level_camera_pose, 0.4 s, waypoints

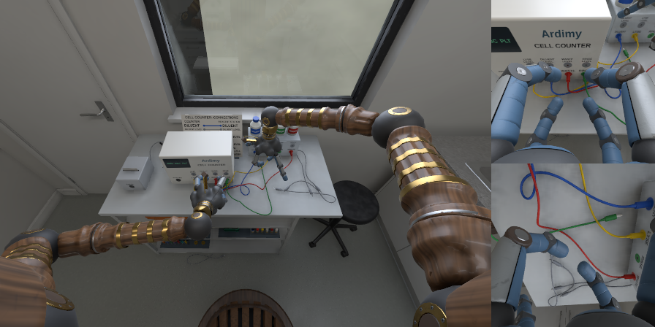R 101 770 646, 0 100 -1, 79 1 62, 27, tips 0 -23 163, 146 0 158, 0 23 163, -140 0 163. L -142 722 476, 0 51 86, 71 -61 36, 56, tips 0 38 179, 38 0 179, 0 -38 179, -38 0 179. Base. Head 0 50. Camera 1744, 0 77 64, 100 0 0
R525693412500600499579501562027t500500500i500500500m500500500r500500500 L465680369500551586571439536056t500500500i500500500m500500500r500500500 B500500500 E500500

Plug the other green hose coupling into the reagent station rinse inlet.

R528705411500600499577501564026i499500500m500499500r497500497 L458670370500557582570442540057m500501500
